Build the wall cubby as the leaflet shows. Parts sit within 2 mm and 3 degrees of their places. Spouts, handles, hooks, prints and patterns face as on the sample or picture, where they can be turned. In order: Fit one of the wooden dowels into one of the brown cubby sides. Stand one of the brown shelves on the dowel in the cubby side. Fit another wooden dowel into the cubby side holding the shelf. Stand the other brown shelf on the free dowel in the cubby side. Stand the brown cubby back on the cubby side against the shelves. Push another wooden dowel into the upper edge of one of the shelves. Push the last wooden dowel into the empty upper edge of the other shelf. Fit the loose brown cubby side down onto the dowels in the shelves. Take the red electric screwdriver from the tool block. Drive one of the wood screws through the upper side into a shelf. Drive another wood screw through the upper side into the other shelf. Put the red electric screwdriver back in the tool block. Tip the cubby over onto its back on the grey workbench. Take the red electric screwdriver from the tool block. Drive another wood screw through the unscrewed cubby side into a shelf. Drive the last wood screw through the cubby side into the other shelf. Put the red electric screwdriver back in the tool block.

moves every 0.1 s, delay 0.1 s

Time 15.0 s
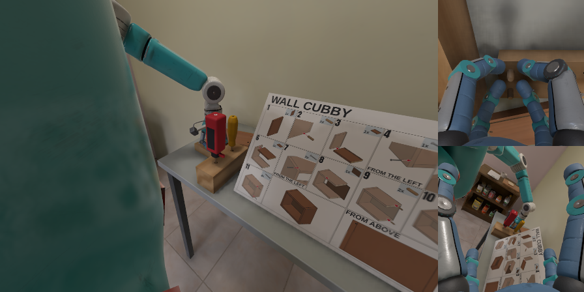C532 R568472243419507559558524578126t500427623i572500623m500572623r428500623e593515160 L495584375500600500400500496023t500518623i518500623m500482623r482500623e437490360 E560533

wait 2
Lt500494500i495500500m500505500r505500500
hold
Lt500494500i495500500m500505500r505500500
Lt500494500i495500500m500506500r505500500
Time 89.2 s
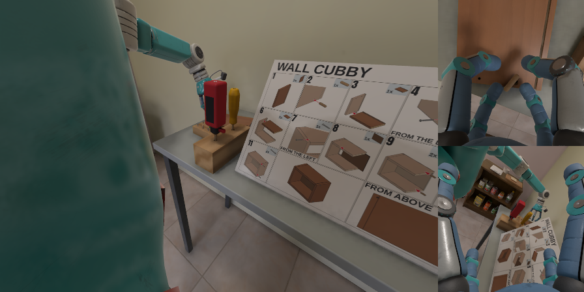C532 R568472243419507559558524578126t500427623i572500623m500572623r428500623e593515161 L496559416540591488541471414034t500524623i524500623m500477623r476500623e441491361 E560533

L499503500
L499507500
L500509499
L500508499
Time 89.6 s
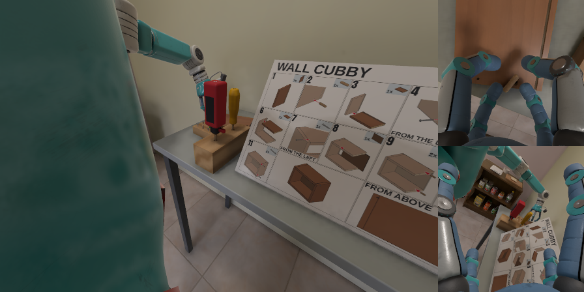C532 R568472243419507559558524578126t500427623i572500623m500572623r428500623e593515161 L496562416540591488541471414034t500524623i524500623m500477623r476500623e442493361 E560533

hold
L499500500
L499499500
hold
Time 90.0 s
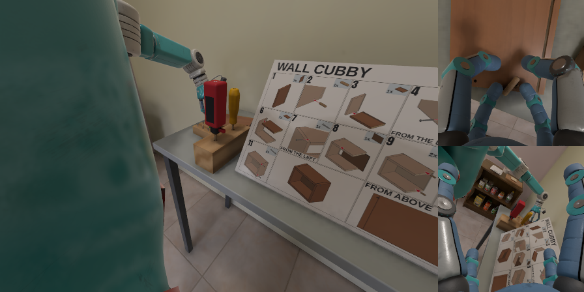C532 R568472243419507559558524578126t500427623i572500623m500572623r428500623e593515161 L496563416540591488541471414034t500524623i524500623m500477623r476500623e443494361 E560533

hold
L500500499
L500502498
L500504498
L500504499
L500503500
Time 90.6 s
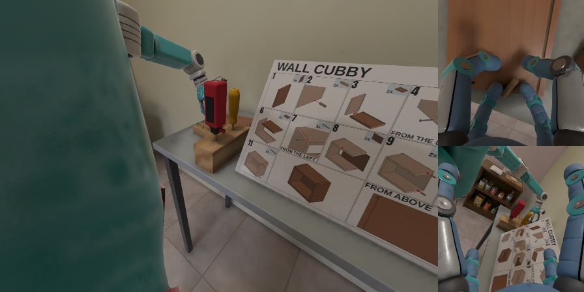C532 R568472243419507559558524578126t500427623i572500623m500572623r428500623e593515161 L496565416540591488541471414034t500524623i524500623m500477623r476500623e443495361 E560533

L501502501
L501500502
L501499503
L502498504
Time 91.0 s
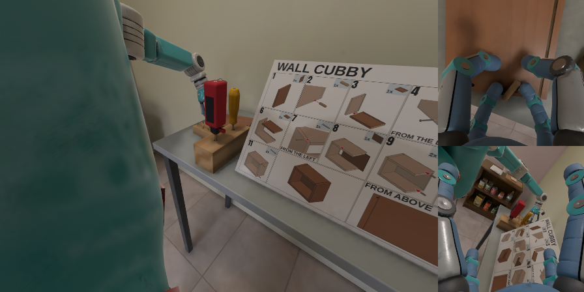C532 R568472243419507559558524578126t500427623i572500623m500572623r428500623e593515161 L497566417540591488541471414034t500524623i524500623m500477623r476500623e446496361 E560533

L502499504
hold
L500498501
L499498500
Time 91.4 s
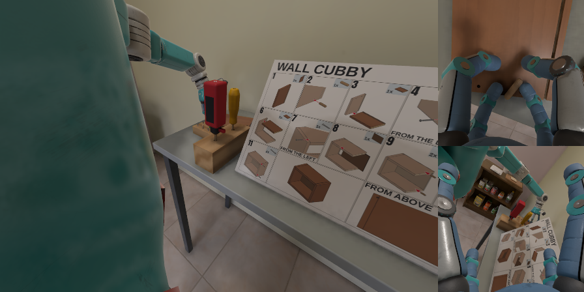C532 R568472243419507559558524578126t500427623i572500623m500572623r428500623e593515161 L498566418540591488541471414034t500524623i524500623m500477623r476500623e449496361 E560533

hold
L499498499
L499493500
L499489500
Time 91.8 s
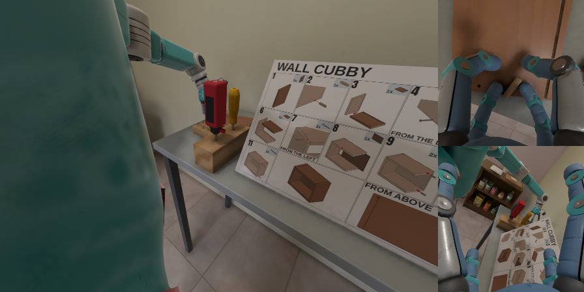C532 R568472243419507559558524578126t500427623i572500623m500572623r428500623e593515161 L498566418540591488541471414034t500524623i524500623m500477623r476500623e448496361 E560533

L499489500501504500500
L500493500502509501500
L500496500504513503500
L499499499504516503500
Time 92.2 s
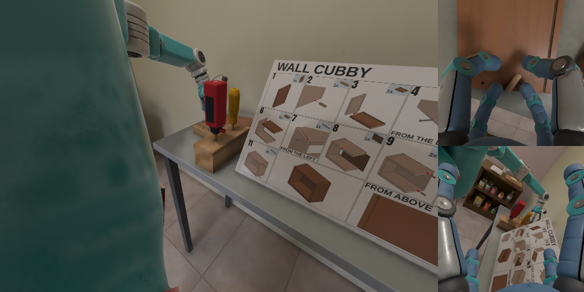C532 R568472243419507559558524578126t500427623i572500623m500572623r428500623e593515161 L497562418536592487531474408034t500524623i524500623m500477623r476500623e449494361 E560533

L499500500504517503500
L499500500505517503500
L499499500505517503500
L498499499505517503500
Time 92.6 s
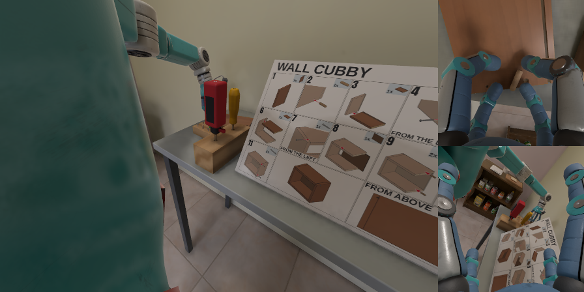C532 R568472243419507559558524578126t500427623i572500623m500572623r428500623e593515161 L497563418530594485510481402034t500524623i524500623m500477623r476500623e454494362 E560533

L498499499505517503500
L498499500505517504500
L499499500505517504500
L499499500505517503500
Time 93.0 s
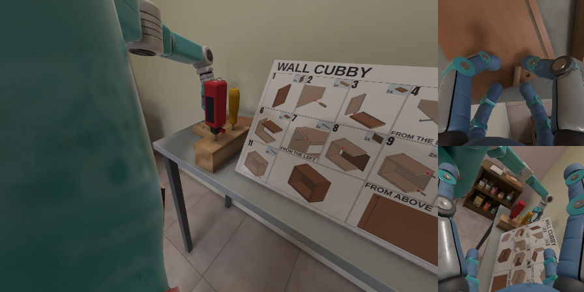C532 R568472243419507559558524578126t500427623i572500623m500572623r428500623e593515161 L496563418521597485486488402034t500524623i524500623m500477623r476500623e457493362 E560533

L499499500505517503500e503495501
L499499499504517503500
L499499499504516503500
L499500499505517503500
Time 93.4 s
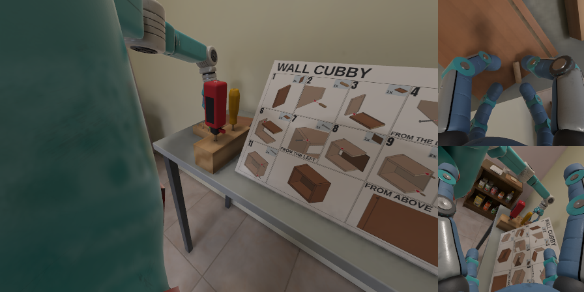C532 R569472243419507559558524578126t500427623i572500623m500572623r428500623e593515161 L496564418513598488461494408034t500524623i524500623m500477623r476500623e458492362 E560533

L498499500505517503500
L498499500505517503500
L499499500505517503500
L499500499505517503500
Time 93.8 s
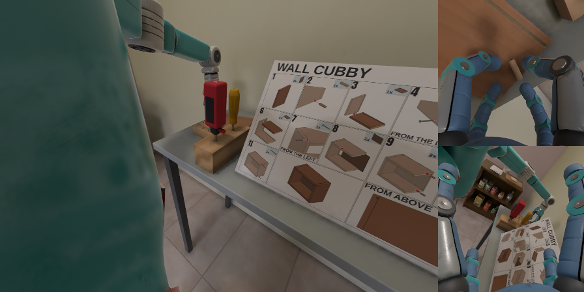C532 R568472243419507559558524578126t500427623i572500623m500572623r428500623e593515161 L495564418505600493436498423034t500524623i524500623m500477623r476500623e456491362 E560533

L499500499505516503500
L498499500504515503500
L498499500503513502500
L499499499503509502500
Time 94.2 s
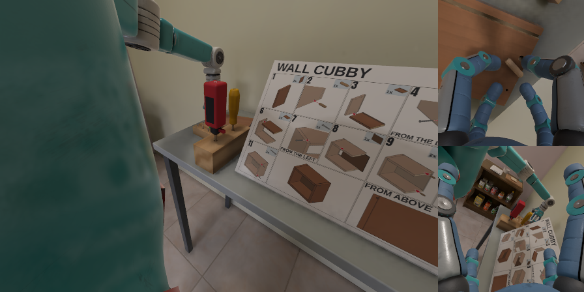C532 R568472243419507559558524578126t500427623i572500623m500572623r428500623e593515161 L495564419501600498422500437034t500524623i524500623m500477623r476500623e454490362 E560533

L499499499502505501500
hold
hold
hold
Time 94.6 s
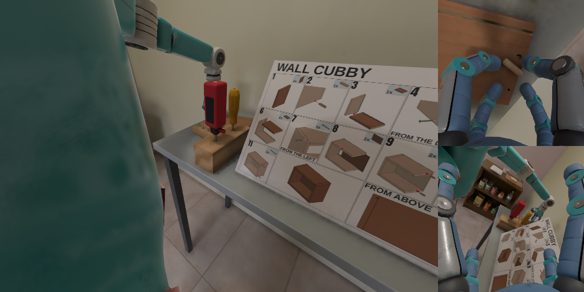C532 R568472243419507559558524578126t500427623i572500623m500572623r428500623e593515161 L495565418500600501418500443034t500524623i524500623m500477623r476500623e453490362 E560533

Lt500502501i504500501m500497501r496500501
Lt500513504i515500503m500485504r485500503
Lt500530504i549500499m500468504r451500499
Lt500541500i558500492m500461501r442500492
Lt500534497i551500487m500464497r449500487
Li529500487m500476495r471500487
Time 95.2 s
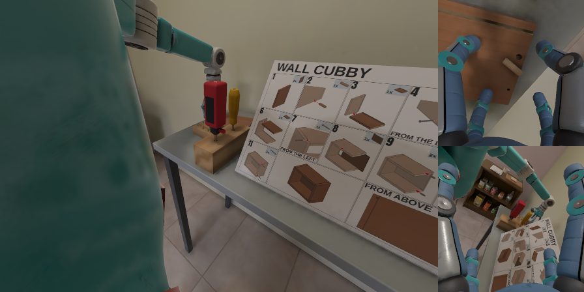C532 R568472243419507559558524578126t500427623i572500623m500572623r428500623e593515161 L495565418500600501418500443100t500558627i570500624m500445628r430500624e453490363 E560533

Lt500510497i514500492m500488496r486500492
Lt500506498i510500492r490500492
hold
Lt500490500i504500496m500507500r496500496
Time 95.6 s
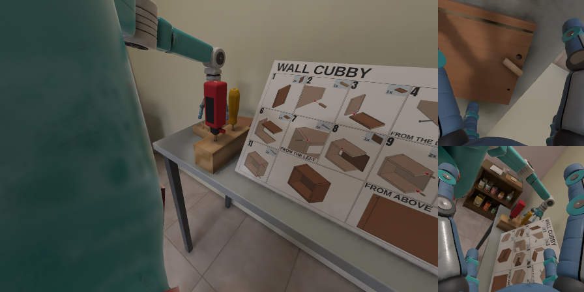C532 R568472243419507559558524578126t500427623i572500623m500572623r428500623e593515161 L495565418500600501418500443126t500573623i593500611m500428623r407500611e453490363 E560533

Lt500487500m500512500
Lt500488500m500512500
Lt500492499m500511499
Lt500493500m500511500
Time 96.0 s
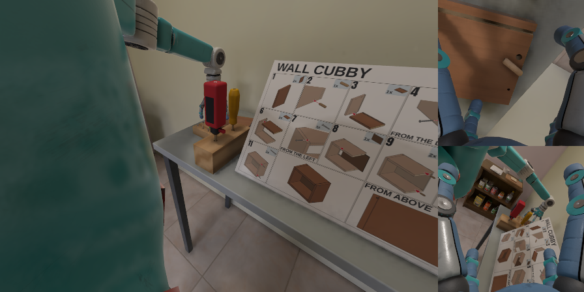C532 R568472243419507559558524578126t500427623i572500623m500572623r428500623e593515161 L495565418500600501418500443107t500561623i593500612m500440623r407500612e453490363 E560533

Lt500494500m500511500
Lt500494500m500512500
Lt500494500m500512498
Lt500493500m500512495
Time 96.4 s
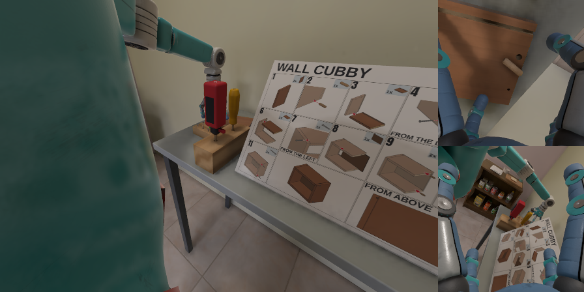C532 R568472243419507559558524578126t500427623i572500623m500572623r428500623e593515161 L495565418500600501418500443084t500552623i593500612m500455623r407500612e453490363 E560533

Lt500492500m500512491
Lt500492499m500512490
Lt500492497m500511493
Lt500491494m500511496
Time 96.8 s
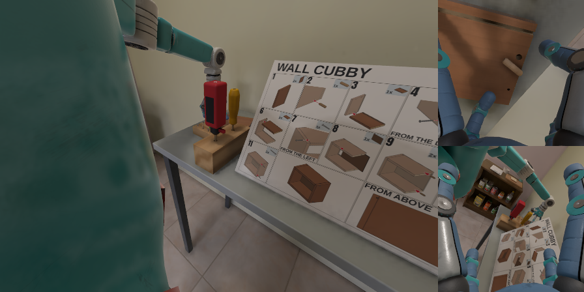C532 R568472243419507559558524578126t500427623i572500623m500572623r428500623e593515161 L495565418500600501418500443059t500542622i593500612m500470613r407500612e453490363 E560533

Lt500489491m500510499
Lt500488491m500511499
Lt500490493m500506499
Lt500493496m500506499
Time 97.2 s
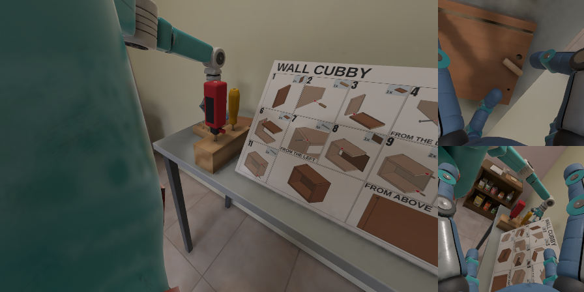C532 R568472243419507559558524578126t500427623i572500623m500572623r428500623e593515161 L495565418500600501418500443037t500530613i593500612m500480612r407500612e453490363 E560533

Lt500495499m500503500
Lt500495500
Lt500495500
Lt500494500
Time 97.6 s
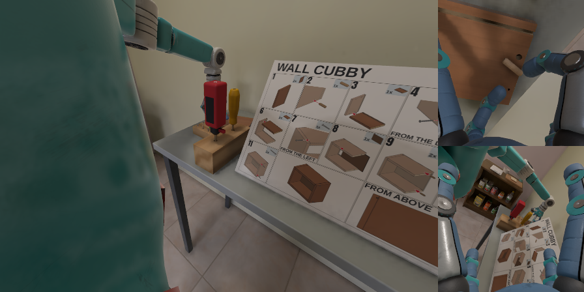C532 R568472243419507559558524578126t500427623i572500623m500572623r428500623e593515161 L495565418500600501418500443026t500523611i593500612m500483611r407500612e453490363 E560533

Lt500495500
Lt500498500
Lt500499499i503500497m500504498r497500497
Lt500498500i504500497m500500499r496500497
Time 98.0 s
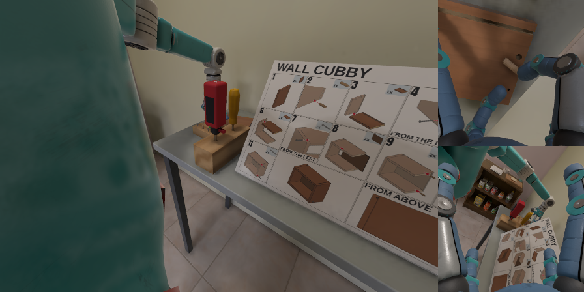C532 R568472243419507559558524578126t500427623i572500623m500572623r428500623e593515161 L495565418500600501418500443019t500517611i593500612m500485610r407500612e453490363 E560533

Lt500498499i503500497m500503498r497500497
Lt500499501m500498501
Li503500497r497500497
Li502500498m500498501r498500498
Li502500498r498500498
hold
Li504500496r496500496
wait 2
L499503499499499499500
L499507498498499499500
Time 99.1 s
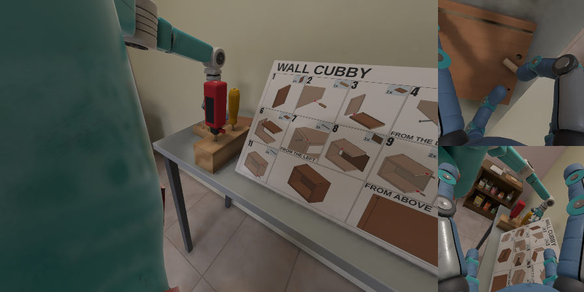C532 R568472243419507559558524578126t500427623i572500623m500572623r428500623e593515161 L495565418500600500418500442020t500517612i592500612m500484611r408500612e453491362 E560533

L499509498498499499500
L500508498
L499506499
L499504499
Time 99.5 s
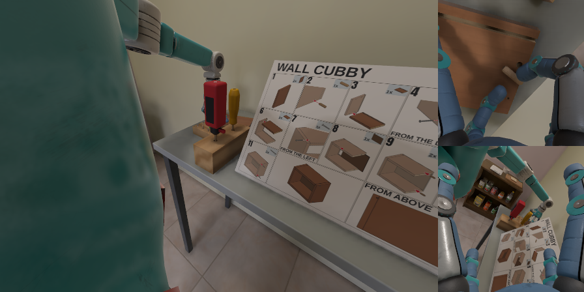C532 R568472243419507559558524578126t500427623i572500623m500572623r428500623e593515161 L494569418501600498419500441020t500517612i592500612m500484611r408500612e455493362 E560533

L499504500
L500504500
hold
hold
